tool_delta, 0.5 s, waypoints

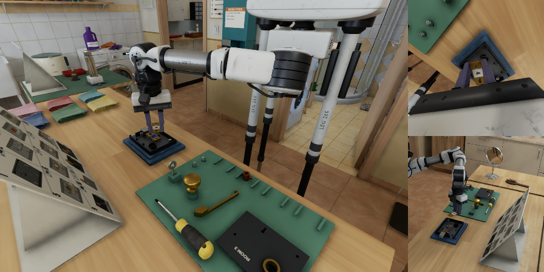R -159 329 582, 1 100 -1, -96 0 -27, 26. Base. Camera 435, 0 52 85, 100 1 0

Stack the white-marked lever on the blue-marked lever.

R445503529500500454474 B500500500
